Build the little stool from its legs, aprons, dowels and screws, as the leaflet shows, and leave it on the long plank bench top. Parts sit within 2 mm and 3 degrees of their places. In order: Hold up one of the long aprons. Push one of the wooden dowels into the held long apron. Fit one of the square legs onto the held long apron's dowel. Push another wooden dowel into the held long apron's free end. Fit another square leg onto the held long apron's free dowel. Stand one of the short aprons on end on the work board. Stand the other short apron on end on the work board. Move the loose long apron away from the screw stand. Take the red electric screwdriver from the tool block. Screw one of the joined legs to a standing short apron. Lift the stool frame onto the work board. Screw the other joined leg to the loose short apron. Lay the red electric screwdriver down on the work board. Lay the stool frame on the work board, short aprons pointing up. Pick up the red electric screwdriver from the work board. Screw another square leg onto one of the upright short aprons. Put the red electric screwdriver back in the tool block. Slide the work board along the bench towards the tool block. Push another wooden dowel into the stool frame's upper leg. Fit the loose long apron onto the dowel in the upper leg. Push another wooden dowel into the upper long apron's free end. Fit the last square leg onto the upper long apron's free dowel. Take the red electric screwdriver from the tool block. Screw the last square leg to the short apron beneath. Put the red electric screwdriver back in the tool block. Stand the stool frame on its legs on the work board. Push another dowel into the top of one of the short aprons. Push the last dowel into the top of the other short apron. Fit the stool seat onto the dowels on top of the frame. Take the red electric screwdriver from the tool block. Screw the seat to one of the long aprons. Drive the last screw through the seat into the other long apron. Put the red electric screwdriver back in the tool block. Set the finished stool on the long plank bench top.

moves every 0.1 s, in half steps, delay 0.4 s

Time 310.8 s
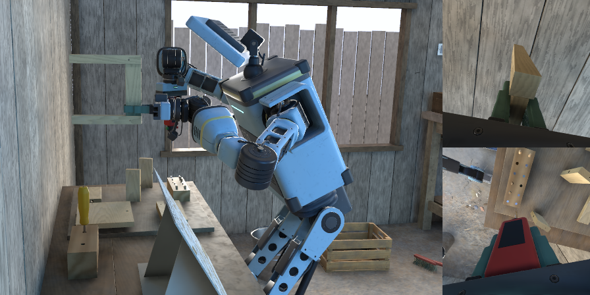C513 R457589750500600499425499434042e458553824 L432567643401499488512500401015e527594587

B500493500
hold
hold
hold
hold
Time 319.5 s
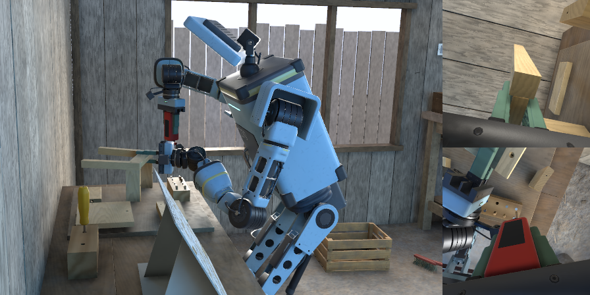C513 R457601747499600499434500575042e450553824 L429622725400500508500600500015e527653665

R417418511500554502500e512460486 L491524538498498498500
R428428507500548502500 L496522517
R446442505500538502500
R468468504500522502500 L500500500
hold
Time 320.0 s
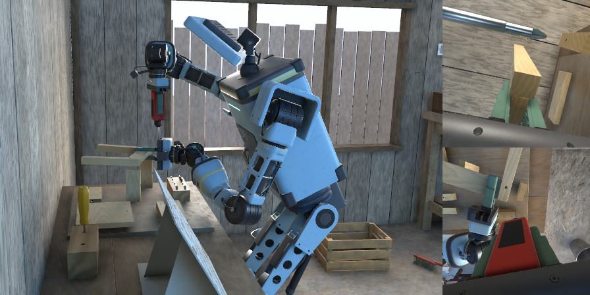C513 R442581749500600500461500592042e453544823 L426621733400501507501600499015e524652674

hold
R502498500
hold
hold
R522524497500486500500 L507500475e505500473
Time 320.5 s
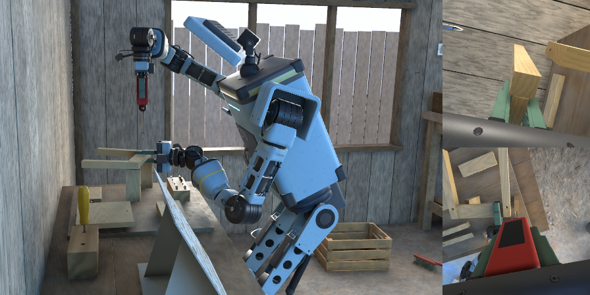C513 R430570750499600500489500599042e454539820 L426624736400501507501600499015e524652676

R546554494500470500500 L512500450e512502452
R563576492500460500500 L512498442e517504447
R571586491500454498500 L512498450500500502500e516502455
R576592492500452498500 L508498469
R576590494500452500500
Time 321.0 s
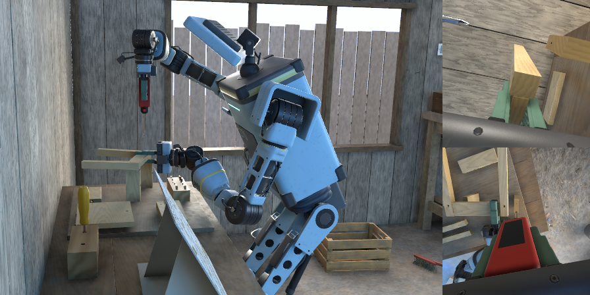C513 R434575750499600500478500598042e454541822 L427624730400502507501600499015e526653670

R566578495500458500500e490532499
R552560495500468498500e492524497
R532534496500482498500e495512495
hold
R500498500500498500500
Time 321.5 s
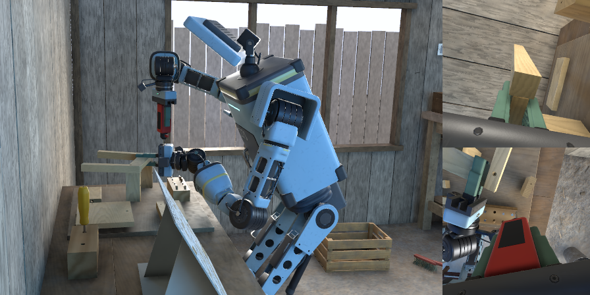C513 R452597748499600500443499582042e451550824 L428624723400501507501600499015e528653664

hold
hold
R500508500
R500518498
R500522500
